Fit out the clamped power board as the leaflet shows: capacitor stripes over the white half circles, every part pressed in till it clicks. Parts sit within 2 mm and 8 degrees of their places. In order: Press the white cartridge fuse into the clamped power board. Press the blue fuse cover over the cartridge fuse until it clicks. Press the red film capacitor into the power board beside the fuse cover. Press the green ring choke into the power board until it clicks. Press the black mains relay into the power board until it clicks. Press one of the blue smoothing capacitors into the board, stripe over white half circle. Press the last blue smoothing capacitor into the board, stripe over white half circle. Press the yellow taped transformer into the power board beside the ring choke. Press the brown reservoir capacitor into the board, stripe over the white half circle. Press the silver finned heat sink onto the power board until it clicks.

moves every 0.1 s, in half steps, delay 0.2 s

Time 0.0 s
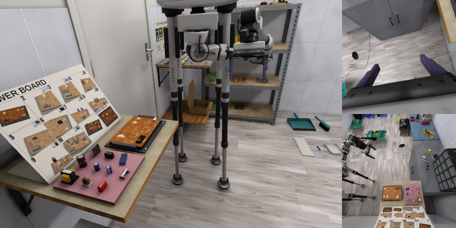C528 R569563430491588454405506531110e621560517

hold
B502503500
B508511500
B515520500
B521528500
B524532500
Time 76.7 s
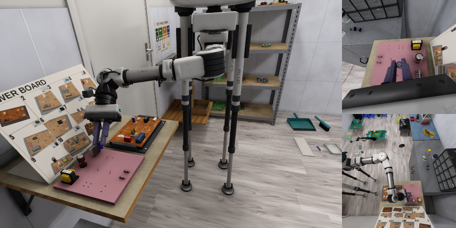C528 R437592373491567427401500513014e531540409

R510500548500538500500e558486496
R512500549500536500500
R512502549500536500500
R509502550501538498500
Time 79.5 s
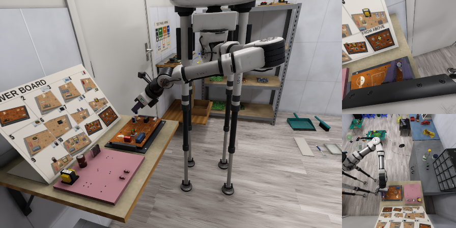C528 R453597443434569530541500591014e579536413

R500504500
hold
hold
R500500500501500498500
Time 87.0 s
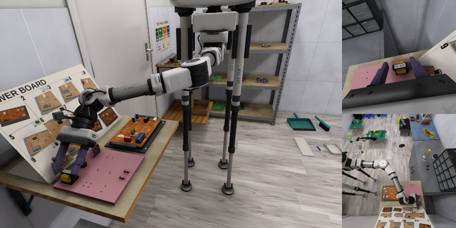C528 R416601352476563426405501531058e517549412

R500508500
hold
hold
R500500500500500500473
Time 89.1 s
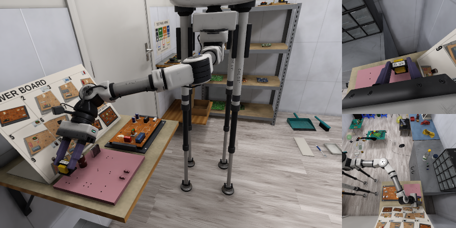C528 R416595353473563427406501535041e519546412

R525478549500536500500
R528488557499538502500
R528494562500538500500e582486491
R530498563500538500500e576486495
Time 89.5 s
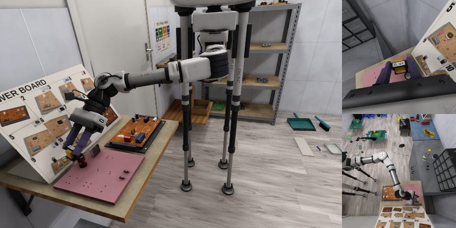C528 R420589362457563436418501557041e533541408

R529502564500538500500e572492498
R530502563500538500500e569494501
R530500563501538498500e561488504
R530500563502538501500e558482507
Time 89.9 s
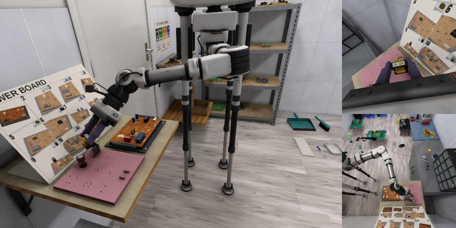C528 R426589376440563450437501577041e549539407

R529502564502538501500
R531502565500538500500
R531500565500540500500
R532502563501540498500
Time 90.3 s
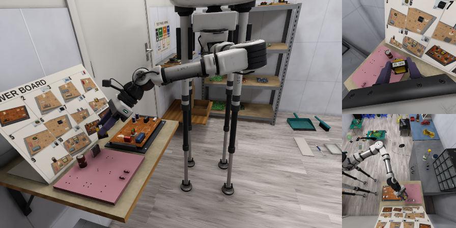C528 R433589389429563469460501592041e562536409

R530504563501538498500e531462515
R529506564500538500500e529472514
R532514563500538500500
R533522562503538499500
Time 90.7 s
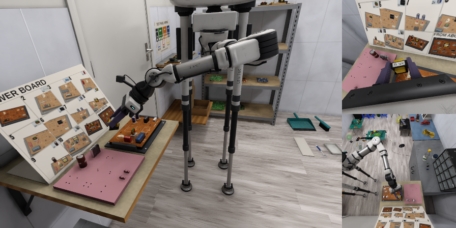C528 R440589403423564490488501599041e571529412

R529528555503538499500
R525532549500538500500
R518530540500532500500
R514524528502524501500
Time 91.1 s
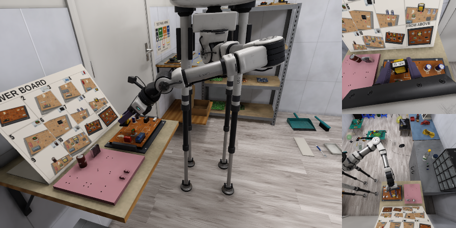C528 R446594416424564512515500599041e578535413

R508516516502514501500
R505510509500508500500
hold
R499502502
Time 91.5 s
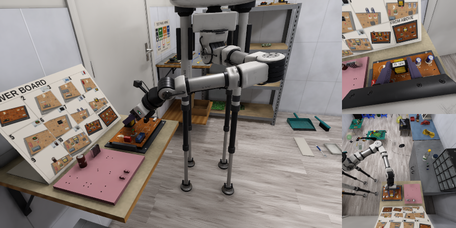C528 R449598421426563524530500595041e581548413

hold
hold
hold
R500504500501500498500
R500508500
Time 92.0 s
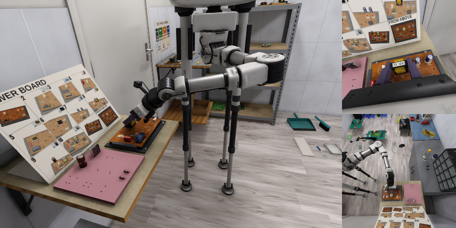C528 R449599422427563524531500595041e581549413

R500508500
R500508500
R500508500
R500508500
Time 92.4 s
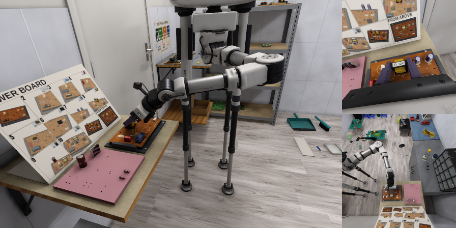C528 R449600422427564525531499595041e581549413

R500508500
R500508500
R500510500
R502512501
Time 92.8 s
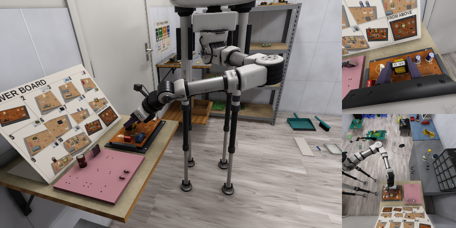C528 R449602422427564525531499595041e581550412

R502516501
R500520500
R500524500
R500524500
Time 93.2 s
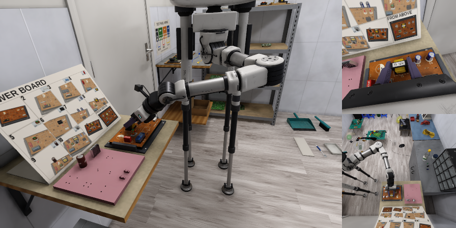C528 R449602422426563524531500595041e581551413

R500526500
hold
R500518500
R500512500
R500504500
R500500500
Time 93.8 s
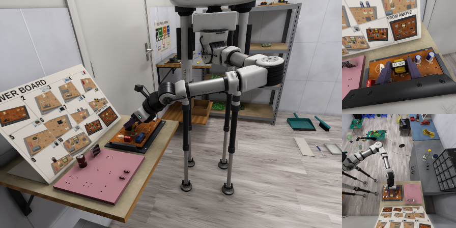C528 R449602422426563524531500595041e581551413

R500498500
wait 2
R502498501501500498510
R502498501501500498508
hold
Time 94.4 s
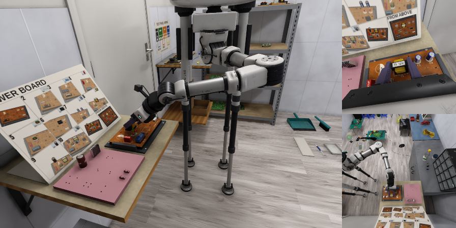C528 R449602422426563524531500595041e581551413

hold
hold
hold
R498498499
R498490499
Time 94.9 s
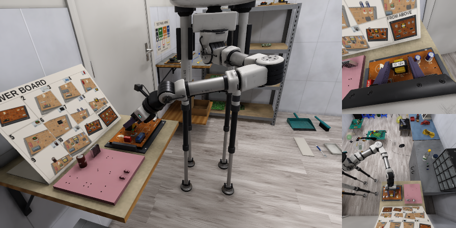C528 R449602422427564525531499595049e581550413

R500478500
R500468500
R499466497500496500500
R497468492500488500500
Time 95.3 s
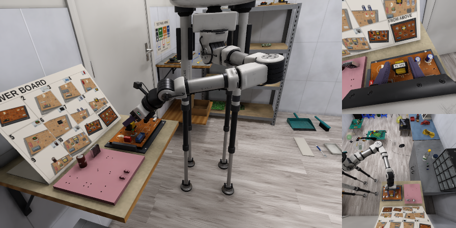C528 R449599422427564525531499595049e581549413

R489476485500478500500
R484486476500470500500
R478492465500464500500
R475496457500462500500e456406506
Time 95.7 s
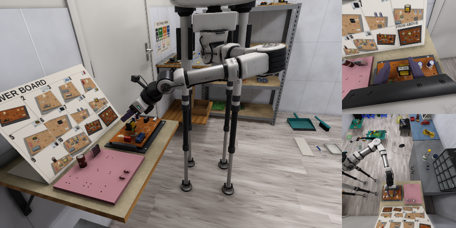C528 R447593419425564516520499598049e581541413

R472498453500462500492e456444501
R473500452500462500500e469500491
R474500448500462500500
R472498447500460500500
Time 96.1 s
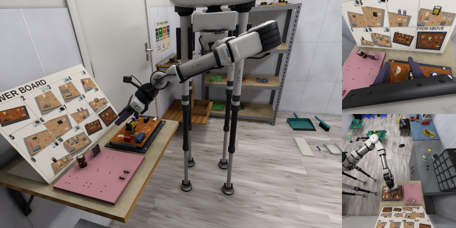C528 R442592410424564495492499600048e573524413

R472498447500460500500
R473500450500460500500
R473500450500462500500e453526489
R473500450500462500500
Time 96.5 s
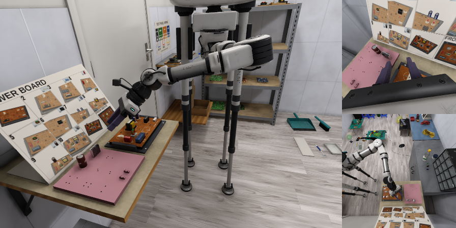C528 R436592399429565473465500594041e567533410

R473500452501462498500
R473500452501462498500
R474500452500462500500
R474500452500462500500
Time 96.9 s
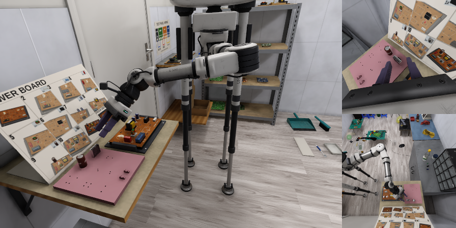C528 R430592388439565455440500580041e556538408

R474502452501462498500
R473502452499462497500
R476504455498462499500e426498510
R478506460500462500500e427502513
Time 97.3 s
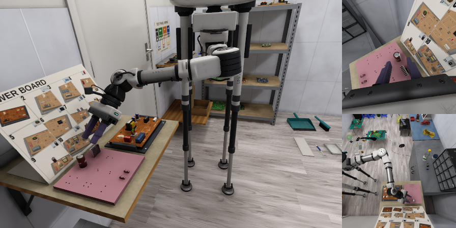C528 R425592377455566440420500560041e542540407

R484510467500466500500
R489516476500472500500
R494516484500482500500
R495510491500490500500
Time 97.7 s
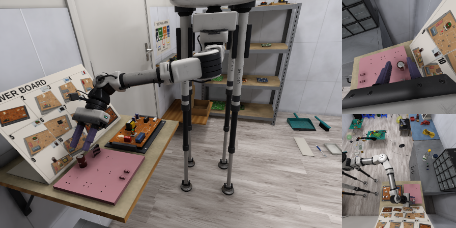C528 R420594369473566430407501537041e527541410

R498506495
hold
hold
R502500501
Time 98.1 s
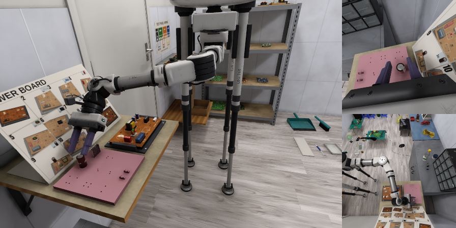C528 R419596367478566428405501530041e522543411

hold
R500500500
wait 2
R500506500501498498500
R500512500
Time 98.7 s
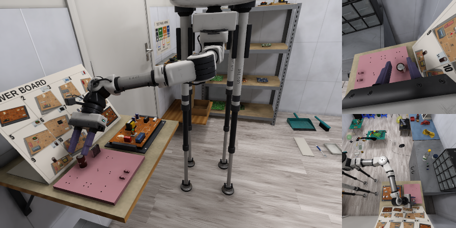C528 R420596367477565428405501531041e522543411

R500520500
R502526501
R500524500
R500518500
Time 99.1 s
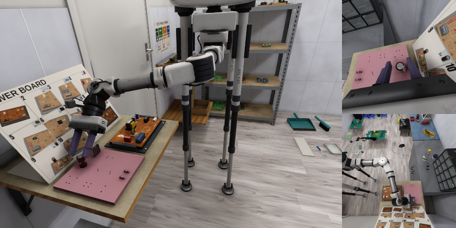C528 R420599367479566428405501530041e521545411

R500512500
R500508500
hold
hold
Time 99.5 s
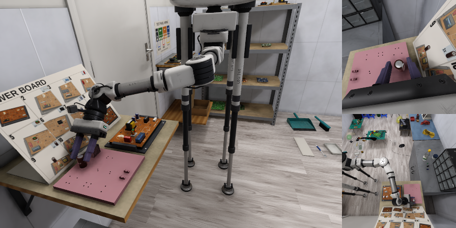C528 R420603367478566428405501530041e521547411

R500500500500500500473
hold
hold
hold
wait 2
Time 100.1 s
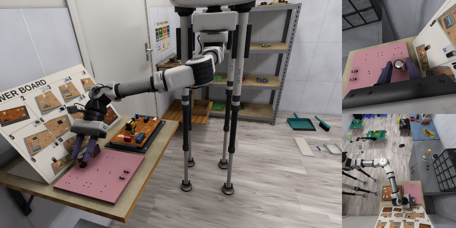C528 R419603367478566428405501530030e521547411

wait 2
R502492501
R502484501
R500472500
R499462502500502500500
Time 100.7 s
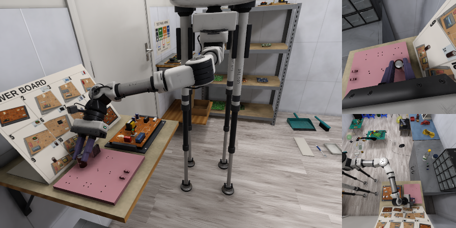C528 R420603367478566428405501530023e521547411

R501456507500508500500
R505456513500516500500
R512464523500528500500
R519474532500534500500
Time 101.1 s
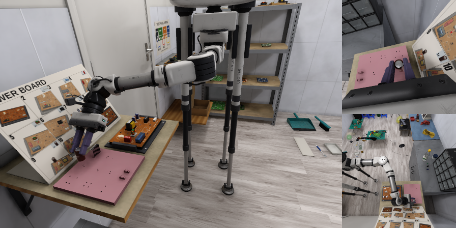C528 R420595368477566428405501532023e523543411

R527486544500538500500
R529492554500540500500e580486490
R532498557500540500500e578486494
R532502557502538501500e577488498
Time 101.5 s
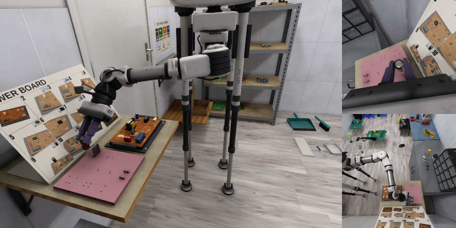C528 R424589375461566436415501553023e536539408

R532504557502538501500e574492501
R532504557500538500500e570494504
R534506558501540498500e565498506
R532512557501540498500e564496507
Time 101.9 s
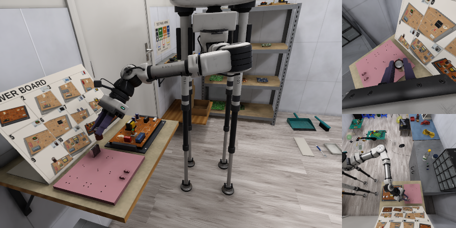C528 R431589387444566450434501575023e552537408

R528520551502538501500e557494509
R526528546502538501500e544496510
R520528535500532500500
R513524525500524500500
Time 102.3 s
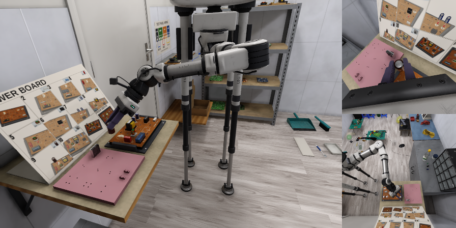C528 R437592399432566468458500591023e566536409

R507516514501514498500
R505510509501508498500
hold
R502502501
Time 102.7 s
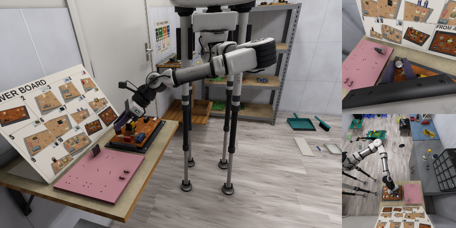C528 R441597405427566482476500597023e571535410

R500502500
hold
hold
hold
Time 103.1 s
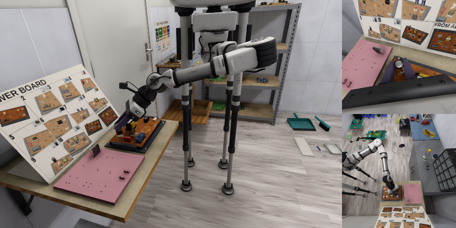C528 R441597406427567483477500597023e571535410

R500504500
R500508500502502501500
R500510500
R501510498
R500508500
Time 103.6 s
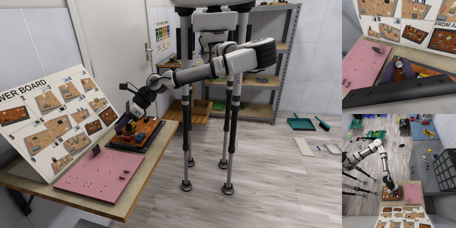C528 R441598406427567484478500597023e571536410

R500508500
R500510500
R500512500
R500512500
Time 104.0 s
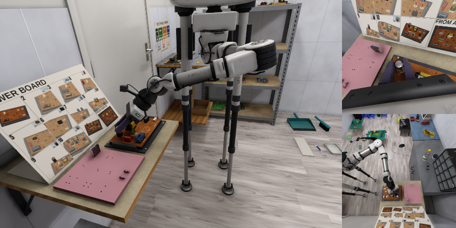C528 R441600406427566484478499598023e571537410

R500516500
R500518500
R500520500
hold
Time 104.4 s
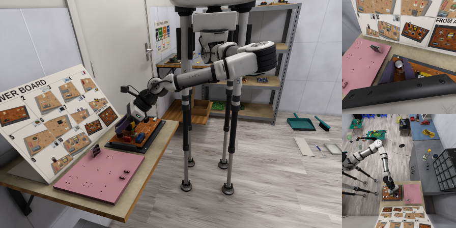C528 R441601406426566484478500598023e571539410

hold
R500512500
R500506500
R500502500
R500498500
